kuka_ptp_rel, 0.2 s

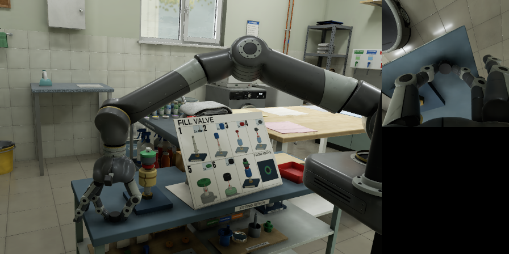R joints -49 66 36 65 -58 70 -6, 331 644 806, 0 0 -100, 29 96 0, 28, tips 0 -27 176, 30 95 177, 0 24 178, -30 95 176. Torso joints 736. Camera -482 702 1259, 92 -31 -23, -31 -95 5

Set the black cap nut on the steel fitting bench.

PTP_REL {A1 -0.09, A2 0.16, A3 -0.07, A4 -0.24, A5 0.00, A6 0.19, A7 -0.10}
GRIP(13.2)
SET_thumb({thumb_x 0.0, thumb_y -5.0, thumb_z 1.8})
SET_middle({middle_x 0.0, middle_y 7.4, middle_z 2.9})
